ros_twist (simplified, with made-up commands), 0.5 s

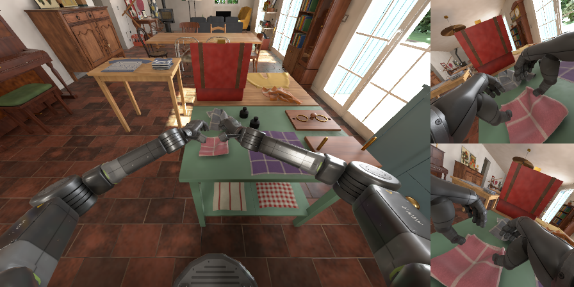R 644 -33 66, 37 36 -86, 89 12 44, 46, tips 15 17 124, 21 77 125, 4 77 125, -12 77 122, -28 79 109. L 633 47 67, 36 -37 -86, -89 14 -44, 45, tips 15 -17 124, 21 -77 125, 4 -77 126, -12 -77 121, -27 -80 109. Base. Head 0 40. Camera 125 0 527, 70 0 -71, 0 -100 0

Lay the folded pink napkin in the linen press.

right_twist: {linear: {x: -0.032, y: 0.008, z: 0.006}, angular: {x: 0.00, y: -0.45, z: 0.00}}
right_gripper: {position: 0.046}
right_thumb: {thumb_x: 0.000, thumb_y: 0.000, thumb_z: 0.000}
right_index: {index_x: 0.000, index_y: 0.000, index_z: 0.000}
right_middle: {middle_x: 0.000, middle_y: 0.000, middle_z: 0.000}
right_ring: {ring_x: 0.000, ring_y: 0.000, ring_z: 0.000}
right_little: {little_x: 0.000, little_y: 0.000, little_z: 0.000}
left_twist: {linear: {x: -0.035, y: 0.008, z: 0.005}, angular: {x: 0.00, y: -0.47, z: 0.00}}
left_gripper: {position: 0.046}
left_thumb: {thumb_x: 0.000, thumb_y: 0.000, thumb_z: 0.000}
left_index: {index_x: 0.000, index_y: 0.000, index_z: 0.000}
left_middle: {middle_x: 0.000, middle_y: 0.000, middle_z: 0.000}
left_ring: {ring_x: 0.000, ring_y: 0.000, ring_z: 0.000}
left_little: {little_x: 0.000, little_y: 0.000, little_z: 0.000}
cmd_vel: {linear: {x: 0.000, y: 0.000}, angular: {z: 0.000}}
head: {pan: 0.00, tilt: 0.00}
